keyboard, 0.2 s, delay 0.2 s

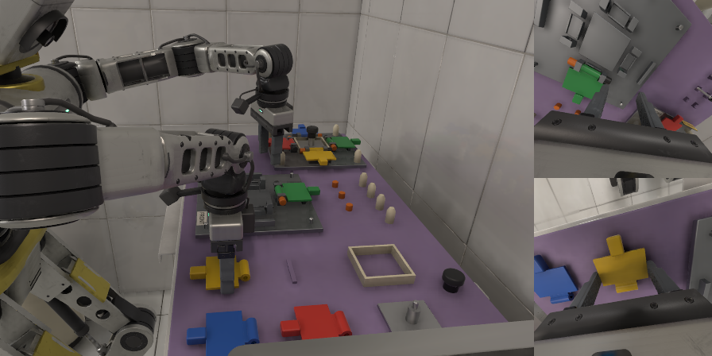R -55 432 532, 0 100 0, -13 0 99, 79. L 16 353 841, -1 100 10, -45 -9 89, 49. Base. Camera 461, 1 44 90, 100 -3 0

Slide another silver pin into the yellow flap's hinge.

R> d6 r12 w20 q12 x6 L> a20 w42 i4 q11 l2 x16
